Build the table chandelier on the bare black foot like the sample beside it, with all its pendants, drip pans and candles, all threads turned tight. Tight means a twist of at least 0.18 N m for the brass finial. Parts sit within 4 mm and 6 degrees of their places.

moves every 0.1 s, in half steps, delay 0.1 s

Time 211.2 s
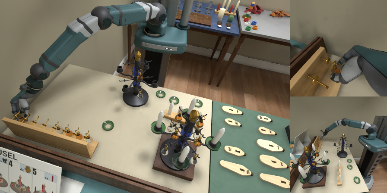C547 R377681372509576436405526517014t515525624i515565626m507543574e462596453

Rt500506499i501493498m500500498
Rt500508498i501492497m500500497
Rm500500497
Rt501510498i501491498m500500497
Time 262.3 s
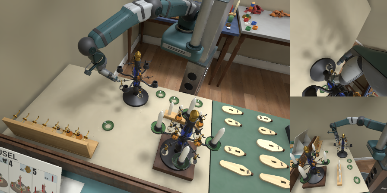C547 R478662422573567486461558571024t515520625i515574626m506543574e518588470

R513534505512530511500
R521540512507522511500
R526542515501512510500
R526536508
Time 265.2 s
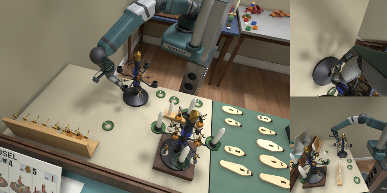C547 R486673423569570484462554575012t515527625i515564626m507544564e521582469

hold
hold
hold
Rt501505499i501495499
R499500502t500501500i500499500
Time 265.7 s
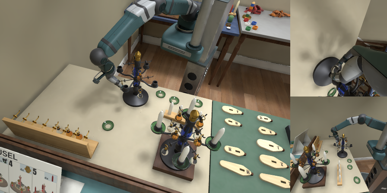C547 R486673423569571484462554575013t515527625i515564626m507545562e521582469

R497500505t500498500i500502500
R496500511t500496500i500504500
Rt500491499i500511499m500500502
R498500503500500500500i500509499m500499507
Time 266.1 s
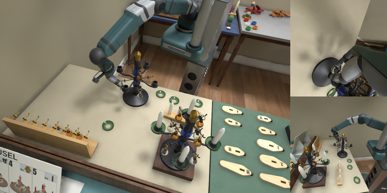C547 R485673424569570483463555575023t515521624i515572626m507545563e520582470

Rt500497500i500505499m500499509
Rt500501500i501500500m500499508
Ri500499500m500500505
Ri500499500
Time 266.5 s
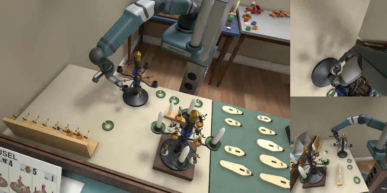C547 R485674424569570483463555575024t515519624i515574625m507543572e520582470

Rm500500502
R499498502499502502500
R484484507498506503500
R471470514499512506500
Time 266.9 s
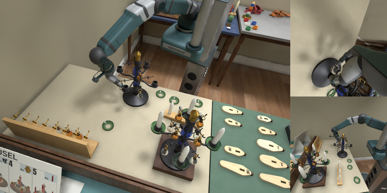C547 R484672424568571482463555575024t515520624i515574625m507543574e520581471

R471474518497520512500
R479484520496528519500
R487490523494530522500
R487492523494532522500
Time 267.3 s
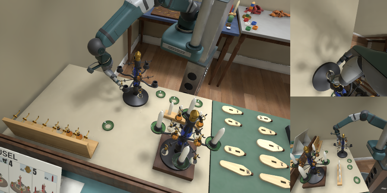C547 R478669428555578469471553580024t515520624i515574625m507543574e521571476

R488494521492532521500
R489494519492532521500
R489492519492530518500
R489492519492530518500
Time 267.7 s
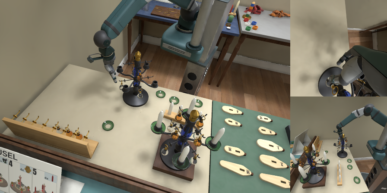C547 R475668432534582454482553582024t515520624i515574625m507543574e524561481

R488494521492532518500
R488494521490532517500
R489494519490532517500
R490496517489530515500
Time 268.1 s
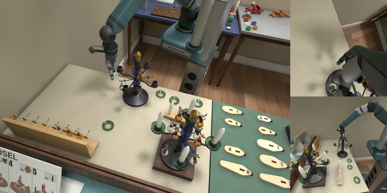C547 R471666436511582443493557582024t515520624i515574625m507543574e527554486

R491496516491524511500
R493498512493518508500
R496498507497510505500
hold
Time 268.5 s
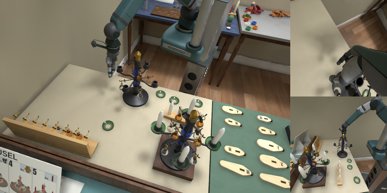C547 R469666438498579439501561579024t515520624i515574625m507543574e529551489

R500500500500500500500
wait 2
B505500504
B515500510
B526500518
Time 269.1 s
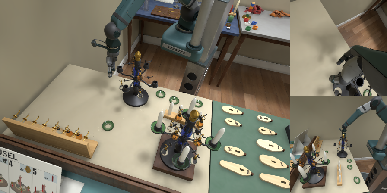C547 R468666438498579439500561579024t515520624i515574625m507543574e527551489

B537501524
R500500500 B546501531
B554502536
B560502540
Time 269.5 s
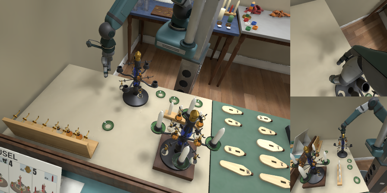C547 R461666437502579439494561579024t515520624i515574625m507543574e514551493

R500500500 B565503543
B569503544
B570503545
B569503544
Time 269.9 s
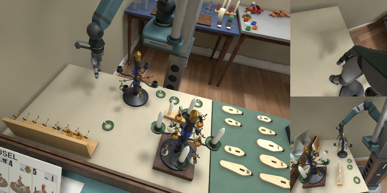C547 R448666434510579440484561578024t515520624i515574625m507543574e493551496

B567503544
R501500498 B564502541
B558502537
B550502534
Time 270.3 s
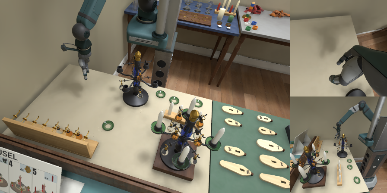C547 R435666429518579441475561575024t515520624i515574625m507543574e473551497

B542501528
B532501520
R499498502 B522501514
R499498502 B510501507
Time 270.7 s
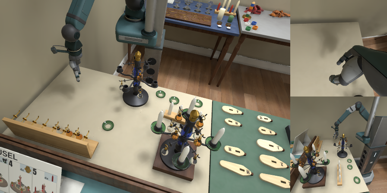C547 R428666425522579443469561573024t515520624i515574625m507543574e462551496

hold
hold
hold
hold
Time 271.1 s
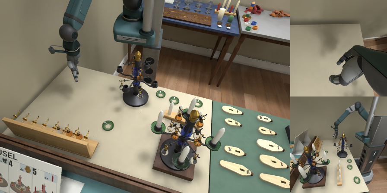C547 R427666425522579443469561573024t515520624i515574625m507543574e461551496

R496504479493492505500 B500500500
R494508458485484510500
R491512439479478513500
R490514430477476517500
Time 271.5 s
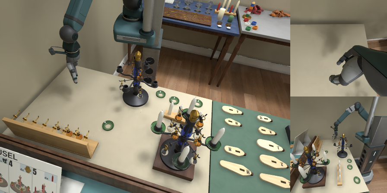C547 R426667419524576440461564566024t515520624i515574625m507543574e461553494

R489514427476474518500
R489514427475474520500
R490514425475474520500
R490514425475476520500
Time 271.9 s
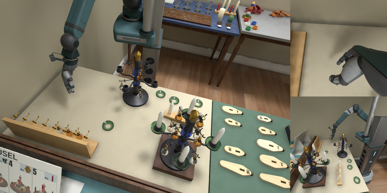C547 R424670402527567431439567542024t515520624i515574625m507543574e460559488

R488514424475476523500
R488514424475476523500
R490514425475478523500
R490514425476478525500
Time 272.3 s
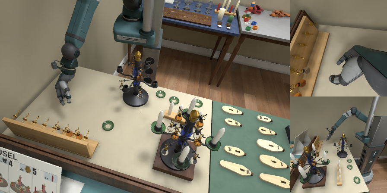C547 R421673388529561426425563522024t515520624i515574625m507543574e459568482

R489512427476478525500
R488512429477482524500
R490510441482486520500
R493508459487490515500
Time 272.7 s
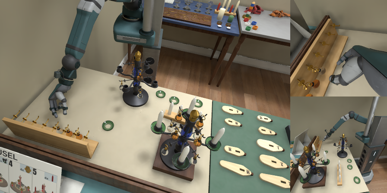C547 R419675372530555422414551502024t515520624i515574625m507543574e458580477

R496504479492494509500
hold
hold
hold
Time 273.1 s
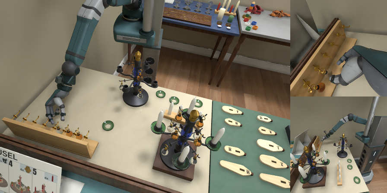C547 R419676368530553421411546496024t515520624i515574625m507543574e458582476

hold
R505508487
R510516474497498501500
R514524464499496502500
R514524464500496500500
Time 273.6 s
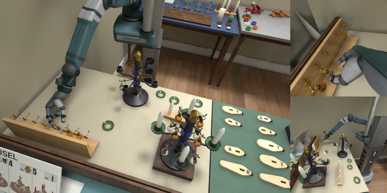C547 R420678365531552421411545495024t515520624i515574625m507543574e459588474

R510518474
R507510483500498500500
R504504493
hold
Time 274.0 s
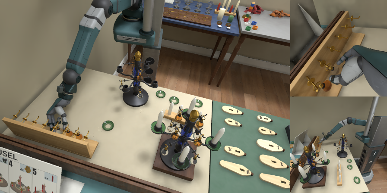C547 R422681359533552421411545493024t515520624i515574625m507543574e460594472

hold
hold
Rt500504500i500495500
hold
Rt500504500i500495500
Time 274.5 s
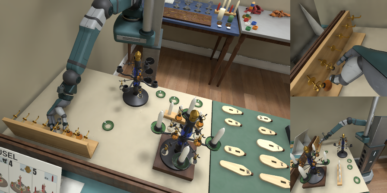C547 R422682360533552421411545493019t515523624i515570625m507543574e460594472

Rt500504500i500495500
Ri500495500
Rt500504500i500495500
Rt500504500i500495500
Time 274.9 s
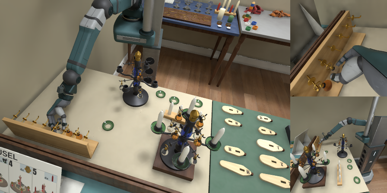C547 R422682360533552421411545493014t515526624i515566626m507543574e460594472

Rt500502499i500497499
Rt501506499i501494498m500500498
R500500500t501507498i501493497m500500497
Rt501508498i501492498m500500497
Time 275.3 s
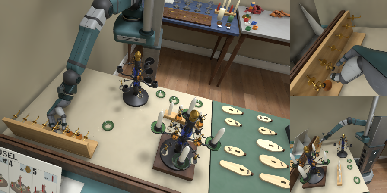C547 R422682360533553421411545493013t515526624i515564625m507544573e460594472

Rm500500497
Rm500500497
Rm500500497
hold
R501494503t500507499m500500497
